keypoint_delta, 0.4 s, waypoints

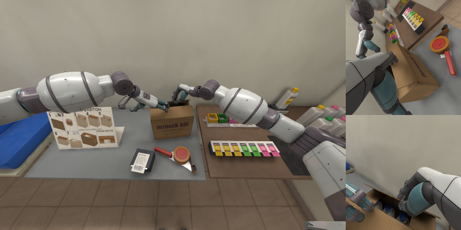R 20 487 611, -51 86 4, -31 -23 92, 2, tips 21 47 152, 34 69 155, 10 71 156. L -142 494 512, -16 94 29, -98 -12 -14, 119, tips 21 45 130, 30 -159 130, 6 -162 130. Base. Head 0 46. Camera 1534, 0 72 70, 100 0 0

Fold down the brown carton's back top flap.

R499502498500500500503503492t501515495i498492497m498487495 L500504507498501488497504494t500500499i500500500m494504503 B500500500 E501500
